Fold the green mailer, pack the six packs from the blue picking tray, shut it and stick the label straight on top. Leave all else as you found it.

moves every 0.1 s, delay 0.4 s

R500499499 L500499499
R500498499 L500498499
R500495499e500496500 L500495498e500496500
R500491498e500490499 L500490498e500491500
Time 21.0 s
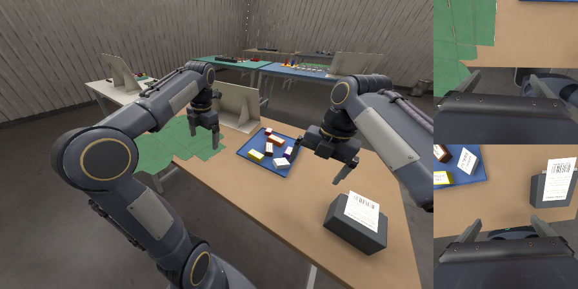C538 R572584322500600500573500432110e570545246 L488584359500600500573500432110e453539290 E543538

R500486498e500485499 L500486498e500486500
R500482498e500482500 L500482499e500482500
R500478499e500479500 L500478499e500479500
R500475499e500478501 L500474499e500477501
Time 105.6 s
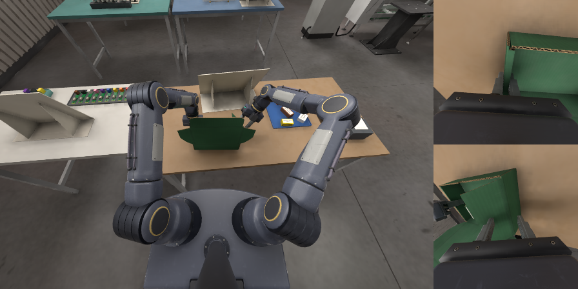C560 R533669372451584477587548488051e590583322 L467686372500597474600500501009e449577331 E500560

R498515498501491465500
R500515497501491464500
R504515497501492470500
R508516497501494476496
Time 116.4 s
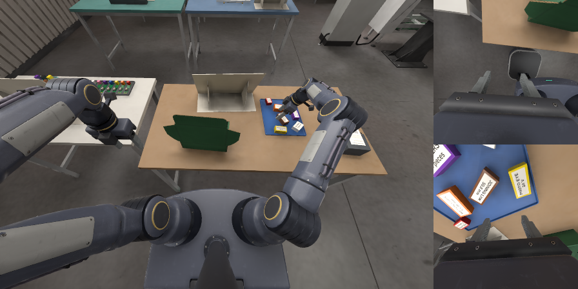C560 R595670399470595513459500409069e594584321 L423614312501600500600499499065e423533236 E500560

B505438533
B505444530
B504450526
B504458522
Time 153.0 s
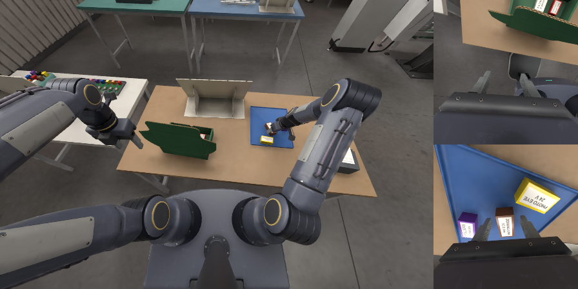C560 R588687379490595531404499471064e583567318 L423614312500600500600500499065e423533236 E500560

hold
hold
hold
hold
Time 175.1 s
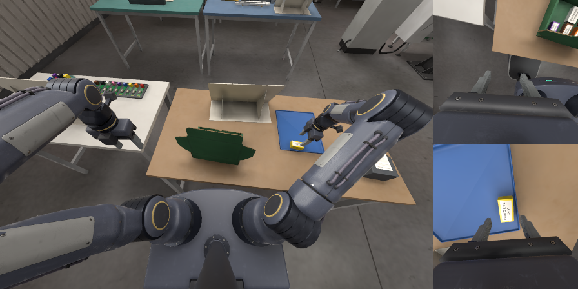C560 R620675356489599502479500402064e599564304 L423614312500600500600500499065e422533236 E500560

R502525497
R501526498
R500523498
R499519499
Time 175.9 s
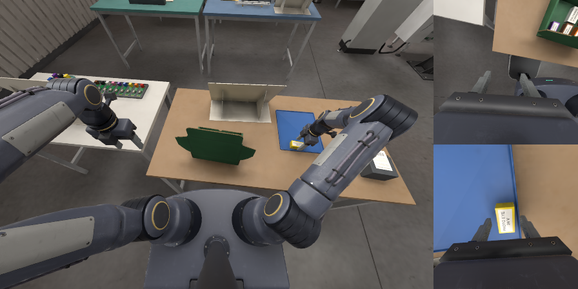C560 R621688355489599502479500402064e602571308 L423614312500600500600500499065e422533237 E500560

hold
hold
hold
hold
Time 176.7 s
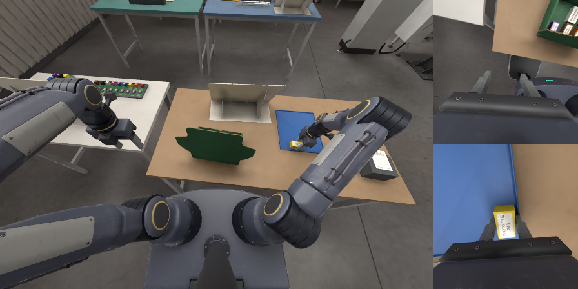C560 R621690355489599502478500402040e602573309 L423614312500600500600500499065e422533236 E500560

R499499500
R498498500
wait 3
R500478499
R499455499500497499500
R497435499501486499500
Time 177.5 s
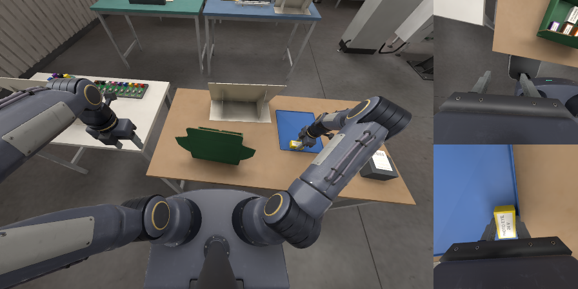C560 R621690355489599502478500402039e602573309 L423614312500600500600500499065e422533236 E500560

R490430497500472500500
R471438496499462501500
R449454494499456500500
R432477493500454500500e483479487
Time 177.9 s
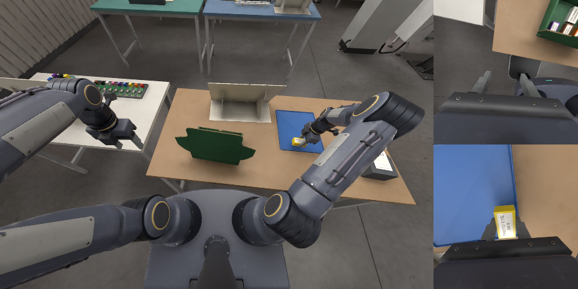C560 R620679355490600502482500402039e600567306 L423614312500600500600500499065e422533236 E500560

R424494493500453500500e485487495
R422504494499454500500
R422505496499454500500
R420505498500453500500
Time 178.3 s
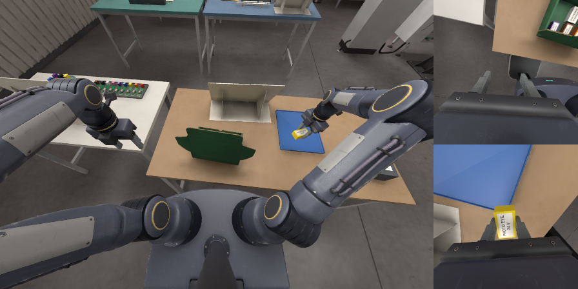C560 R606656354491600497536500407039e593552296 L423614312500600500600500499065e422533237 E500560

R421505502500456501500
R421505507500471501500
R423505510500488500500
R421505512500497500500
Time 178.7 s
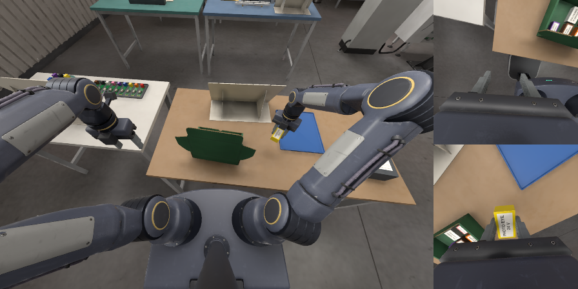C560 R575657352495599491586499449039e586548297 L423614312500600500600500499065e423533237 E500560

R422505512e461515529
R422505512500500501500
R423505512
R425505512
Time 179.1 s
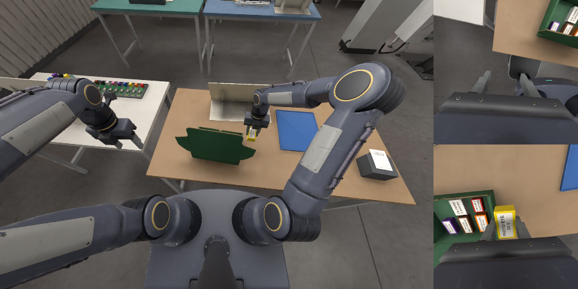C560 R542660355499599490598499482039e575551307 L423614312500600500600500499065e423533236 E500560

R429505511
R440504509
R454502507
R473501504
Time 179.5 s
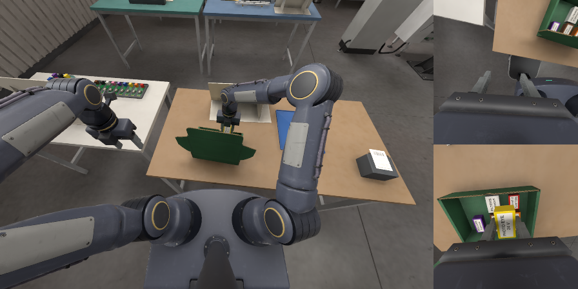C560 R510662361499599489598499482039e557557319 L423614312500600500600500499065e423533236 E500560

R491500501
hold
hold
hold
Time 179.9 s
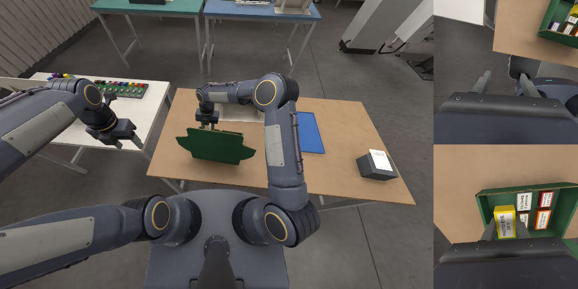C560 R487664365499599489598499482039e539566324 L423614311500600500600500499065e423533236 E500560

hold
R502499499
R503499499
hold
hold
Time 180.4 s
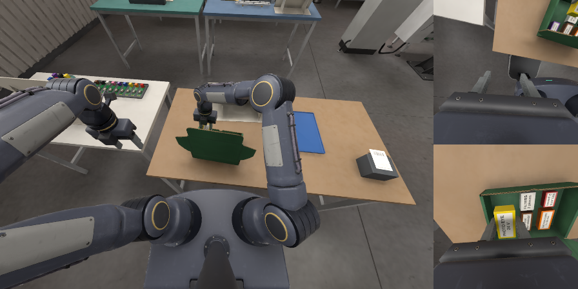C560 R486664365498599489598500482039e537567324 L423614311501600500600499499065e423533236 E500560

hold
R501518499
R501537499
R501550499e494529514
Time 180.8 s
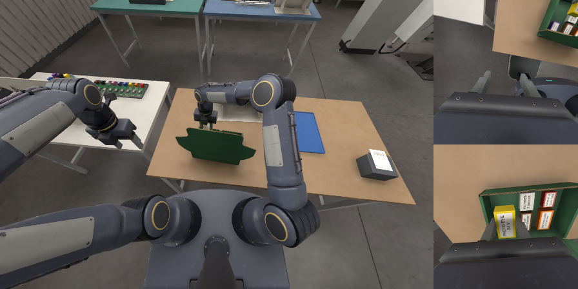C560 R486664365498599490598500482039e537567324 L423614311501600500600499499065e423533236 E500560

R501546499e495528513
R501540499
R501531499501500500513
R501518499
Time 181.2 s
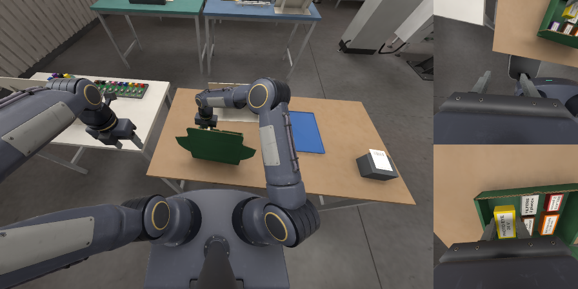C560 R486674365499599489598500482039e536571326 L423614312500600500600500499065e423533236 E500560

hold
hold
hold
hold
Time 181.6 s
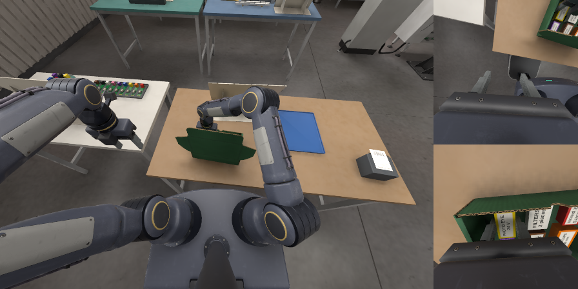C560 R486690365499599490598500482039e533581331 L423614311500600500600500499065e423533236 E500560

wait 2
R500480499 L505502506500490500497
R500458499 L508504514500479500500
R501439500 L510505518500474500500
R504431498 L510506518501474500500
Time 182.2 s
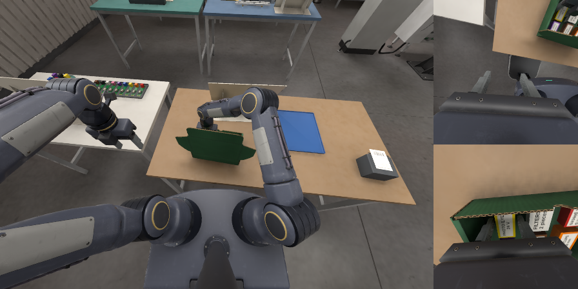C560 R487690365499599490598500482052e533582331 L423614311501600500600499499065e423533236 E500560

R518434495 L510506517501475500493
R535441492500503500497e536462479 L510505517501474499492
R555460488500517500500 L511505517501474499500
R567476486501532500500 L511505518501474500497
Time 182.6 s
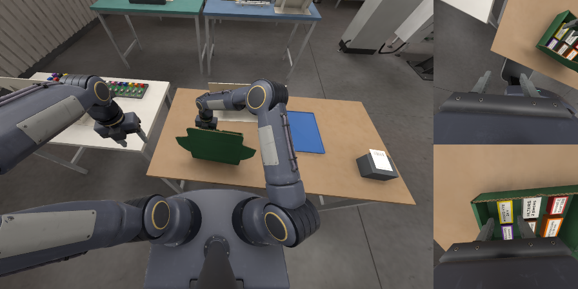C560 R487672365498600490598500482052e535573327 L426616317501600499596500527062e422532242 E500560

R574485484502542499500 L510506518501474500500
R574487484503544499496 L510506517500475498497
R574488484503545498500 L512507515497478492500
R572488485501543499497 L515508513493483485497
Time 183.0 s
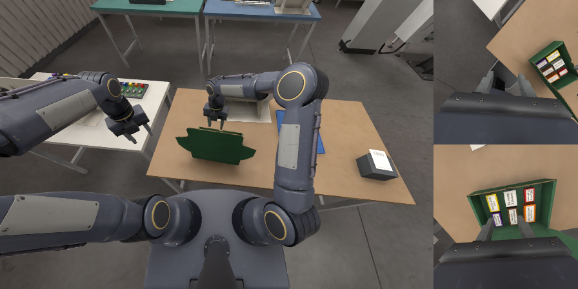C560 R503652361497600491594500467049e549556318 L430619325501600501580499560051e421532250 E500560

R571487484499541507500 L516509513492485481500
R566485480497537517500 L516510512492485480497
R550479466497533526500 L517510509492485480500
R528473452497529531495 L518511507492485481497
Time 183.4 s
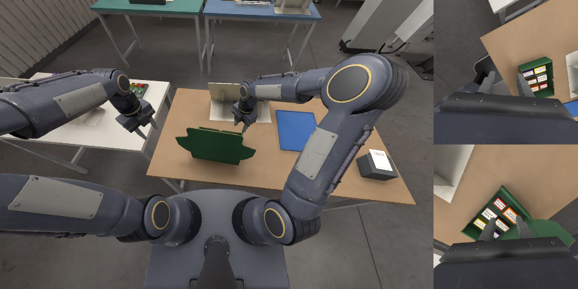C560 R533647355495600498557502418042e564543302 L434622332508600499555497583045e420532260 E500560

R501472444498525530500 L516512505494487484500
R482476444498520525500 L515513504495489486497
R474488453499511515500 L513513503496492489500
R477500464 L512513502496494491500
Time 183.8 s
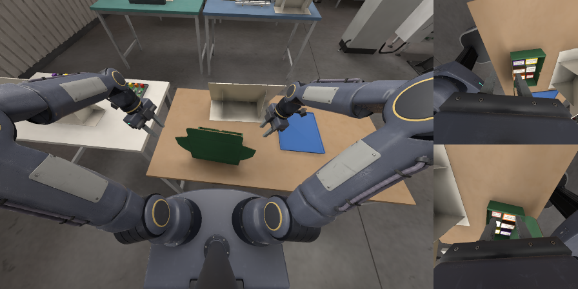C560 R556640344469595503508506400037e579537283 L441626337537593491535495593039e418535271 E500560

R486504479 L508508501498496495500
R495502492
R500500498500500500500
hold
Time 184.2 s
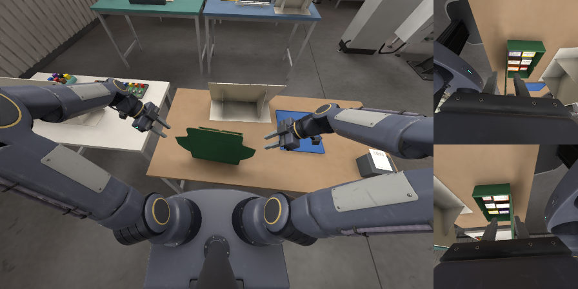C560 R550632324444582513482503402037e581533260 L447632339554584491521497598036e416538279 E500560

hold
hold
hold
R499499499
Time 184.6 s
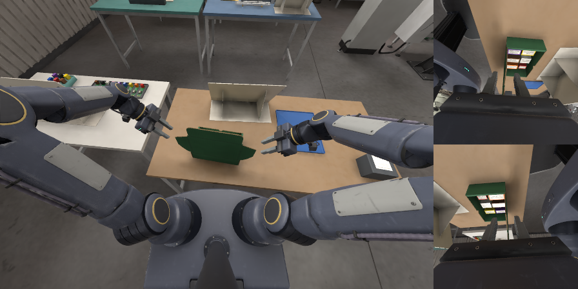C560 R548633321444582513482503402037e580532256 L448633339557582492518498598036e415539281 E500560

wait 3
R491512500500500500497 L508512497500500500497
R482524502 L516524496500501500500
R477532504 L522532496
R477532504 L522532496
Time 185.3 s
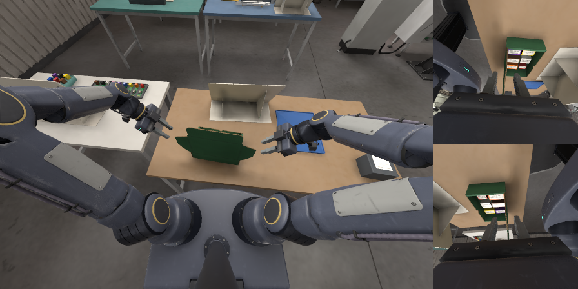C560 R548633321444582512482503402037e580532256 L448633339557582492518497598036e415539281 E500560

R479529503500500500496 L521529495
R483525502500500500466 L518524495500499500467
R491514501 L510513497
hold
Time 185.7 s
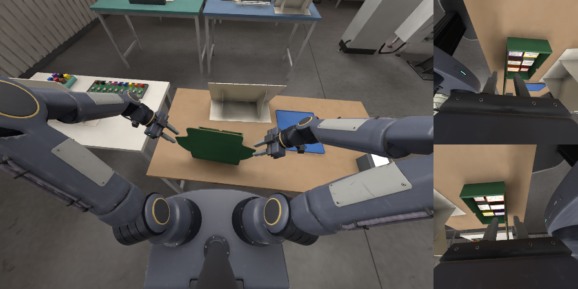C560 R540643322444582512483502402034e582534265 L455643338557582491519498598033e415541286 E500560

L500500499
R499499499500499500500 L500500499500502500500
R499499502500489500500 L501500502500512500500
R500499505500477499500 L502500504500523501500
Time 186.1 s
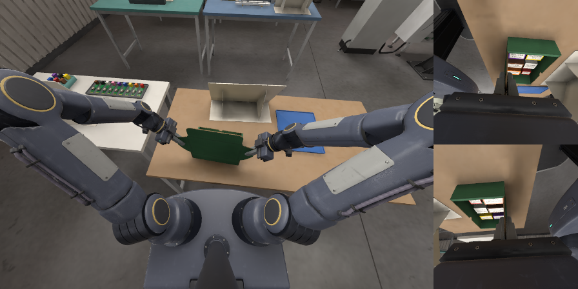C560 R535652323444582512482502402003e584537277 L460651337557582491518498598003e415544292 E500560

R500500508500470499500 L504500506500530501500
R499500508501468499500 L505500506501532501500
R497499508501464499500e497514531 L506500506501536501500
R495499508501460499500 L507500506501539501500
